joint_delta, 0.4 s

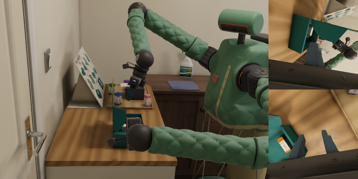R joints 123 23 -116 118 -86 73 -58, 665 12 120, 29 -11 -95, -53 -85 -6, 42. L joints 76 68 -75 93 151 -73 9, 765 375 124, -8 -93 -37, -3 -37 93, 0. Torso joints 541. Camera 1034 1337 647, -27 -90 -33, -96 27 4

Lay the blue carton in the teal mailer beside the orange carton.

R500612489497580519497500 L500500500499501499500500
